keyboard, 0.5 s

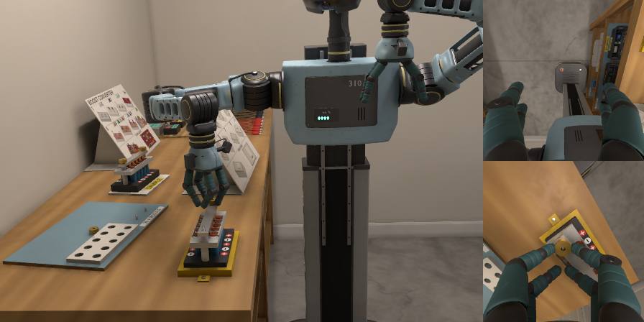R -104 417 1130, 0 100 0, 75 0 -66, 19, tips 18 -18 131, 19 17 131, -19 9 128, -19 -11 128. L 346 203 1198, 0 100 0, -100 0 9, 112, tips 19 66 131, 19 -66 131, -19 -66 131, -19 66 131. Base. Camera 1390, -1 28 96, 100 5 0

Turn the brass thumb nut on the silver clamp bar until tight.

R> d14 r1 s4 q43 z14 thumb 0 -7 1 index 0 10 0 middle 0 13 2 ring 0 -11 2
